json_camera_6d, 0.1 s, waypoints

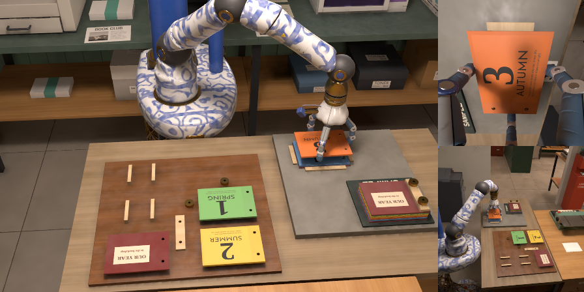R 319 -12 1417, 0 76 65, 43 -59 68, 122, tips 0 -72 147, 59 35 147, -58 35 146. Base. Camera 995, 0 -75 -66
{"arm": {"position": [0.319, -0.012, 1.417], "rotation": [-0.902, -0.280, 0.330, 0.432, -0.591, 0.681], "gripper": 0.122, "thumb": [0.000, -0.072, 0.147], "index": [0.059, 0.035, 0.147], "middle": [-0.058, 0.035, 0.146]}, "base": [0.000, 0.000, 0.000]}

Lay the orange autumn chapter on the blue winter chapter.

{"arm": {"position": [0.319, -0.010, 1.419], "rotation": [-0.902, -0.279, 0.331, 0.432, -0.590, 0.681], "gripper": 0.109, "thumb": [0.000, -0.061, 0.149], "index": [0.049, 0.028, 0.148], "middle": [-0.047, 0.028, 0.148]}, "base": [0.000, 0.000, -0.001]}
